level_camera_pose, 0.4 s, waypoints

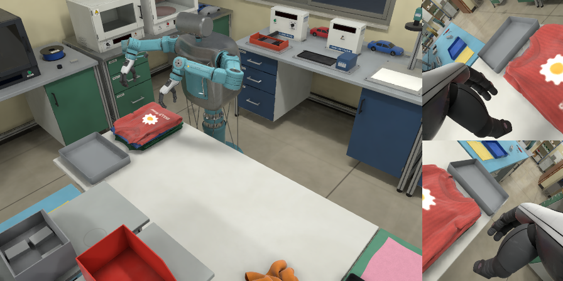R -521 953 1869, 4 100 6, -59 7 -80, 50, tips 15 14 125, 21 79 126, 4 79 126. L -266 954 1617, 6 100 4, 79 -7 61, 50, tips 15 -14 125, 21 -79 126, 4 -79 125. Base. Camera 1204, -3 60 80, 100 4 0
R370738717504600506441507420050t500500500i500500500m500500500 L434738654506600504579493561050t500500500i500500500m500500500 B500500500

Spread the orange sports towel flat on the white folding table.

R370738718504600506441507420050t500501500 L434738655506600504579493561050 B414517498
